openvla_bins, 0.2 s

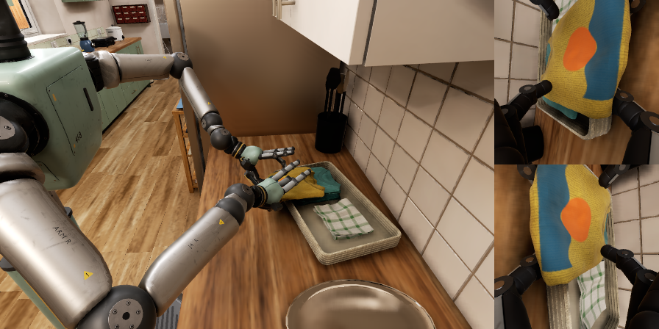R 125 89 843, 62 2 78, 49 -79 -37, 59, tips 0 -41 145, 23 102 130, 0 36 147, -23 102 130. L 107 38 920, 84 54 1, -51 78 36, 60, tips 0 41 145, 23 -102 130, 0 -37 147, -23 -101 130. Base. Camera 1524, -4 -83 -55

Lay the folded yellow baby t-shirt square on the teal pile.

127 127 127 128 128 128 105 128 128 128 128 129 127 128 129 128 128 128 128 127 127 127 130 128 127 114 128 129 128 128 128 128 128 128 128 128 129 128 128 128 128
